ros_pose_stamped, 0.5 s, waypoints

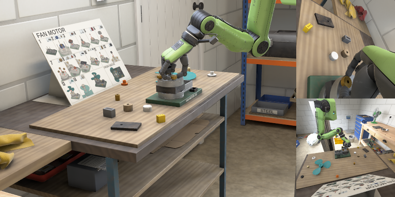R 411 -257 100, -1 -22 -98, 100 -5 0, 12, tips 17 28 106, 19 66 108, 7 44 69, -10 41 62. Base. Camera 1161 1062 491, -42 -86 -29, -89 45 -4
pose: {position: {x: 0.4109, y: -0.2571, z: 0.0998}, orientation: {x: 0.719, y: 0.686, z: -0.080, w: 0.077}}
gripper: {position: 0.0124}
thumb: {thumb_x: 0.0174, thumb_y: 0.0278, thumb_z: 0.1064}
index: {index_x: 0.0188, index_y: 0.0663, index_z: 0.1085}
middle: {middle_x: 0.0066, middle_y: 0.0441, middle_z: 0.0694}
ring: {ring_x: -0.0101, ring_y: 0.0414, ring_z: 0.0624}
base: {forward: 0.0000, left: 0.0000, turn_left: 0.000}

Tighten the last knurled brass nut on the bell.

pose: {position: {x: 0.4108, y: -0.2574, z: 0.0999}, orientation: {x: 0.720, y: 0.685, z: -0.081, w: 0.077}}
gripper: {position: 0.0000}
thumb: {thumb_x: 0.0087, thumb_y: 0.0373, thumb_z: 0.1055}
index: {index_x: 0.0268, index_y: 0.0556, index_z: 0.1066}
middle: {middle_x: 0.0066, middle_y: 0.0441, middle_z: 0.0687}
ring: {ring_x: -0.0101, ring_y: 0.0413, ring_z: 0.0625}
